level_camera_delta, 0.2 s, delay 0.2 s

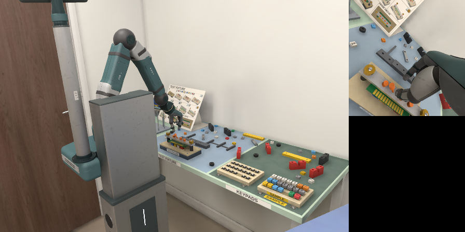R -19 523 1438, -1 100 1, 73 0 68, 14, tips 15 26 124, 16 66 125, 6 44 73. Base. Camera 1518, -2 30 96, 100 6 0

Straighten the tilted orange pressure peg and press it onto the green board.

R493515507500498500501t500500500i500501500m500500501 B500500500
